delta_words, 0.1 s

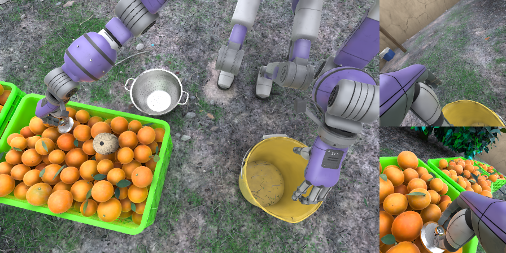R -461 752 283, 1 99 -10, -100 0 -10, 22, tips 15 28 124, 21 65 125, 4 65 125, -12 66 122. L 271 552 74, 0 100 0, 13 0 99, 96, tips 15 12 123, 21 -106 124, 4 -106 125, -13 -107 122. Camera 1029, 1 94 33, 100 -1 0

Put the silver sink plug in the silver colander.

R down 3 near 1 tipaway 0 close 8t500504500i500495500m500495500r500495500 L right 0
